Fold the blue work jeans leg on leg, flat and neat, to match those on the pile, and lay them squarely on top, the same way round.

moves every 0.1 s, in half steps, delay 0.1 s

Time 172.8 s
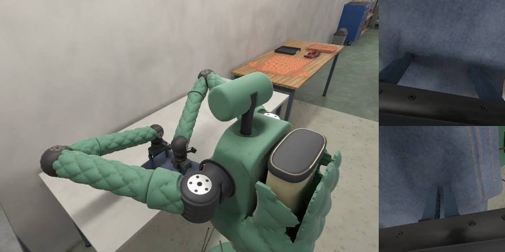C534 R478729471500600500575500433009e522631579 L445729501500600499434500425103e372636406

R504440498e508450503 L502438500e500454500
R502442498e508452503 L502440500e500454502
R502450498e506458502 L502450500e500460502
R500454500e506462502 L500456498e500466504
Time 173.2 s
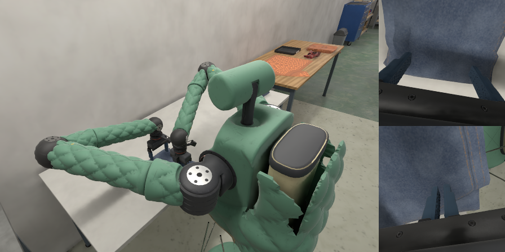C534 R478717471500600500575500433009e522619580 L445717501500600500434500425103e372624405

R500454500e506462502 L500454500e500464502
R502458498e504464502 L502458500e500466504
R502454498e504462502 L502454498e500464504
R502452498e506460502 L502450498e500462502
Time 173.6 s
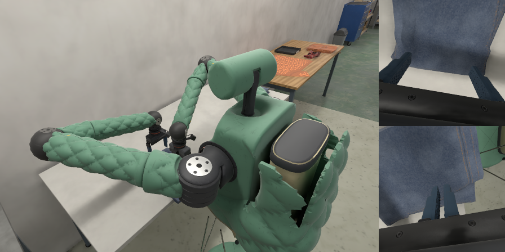C534 R478708471500600500575500433009e522610580 L445708501500600500434500425103e372615405

R502456498e506462502 L502454498e500464504
R502456498e506462502 L502456498e500464504
R502454498e506462502 L502456500e500466504
R502456498e506462504 L502456500e500466504
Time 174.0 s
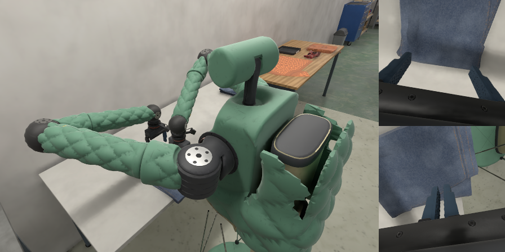C534 R478698471500600500575500433009e522601579 L445698500500600500434500425103e372606405

R502456500e506462504 L502456498e500464504
R502454498e506460504 L502452498e500462504
R502452498e506458502 L502450498e500462504
R502450498e506458502 L502450498e500460504
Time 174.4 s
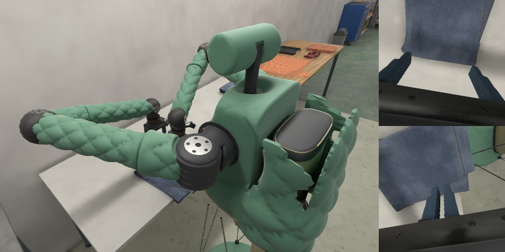C534 R478689471500600500575500433009e522591580 L445689501500600500434500425103e372596405

R502452498e506460504 L502454498e500462504
R502456498e506462502 L502454500e502462504
R502462498e506468502 L502460500e500470504
R502470498e504472504 L502470498e500476506
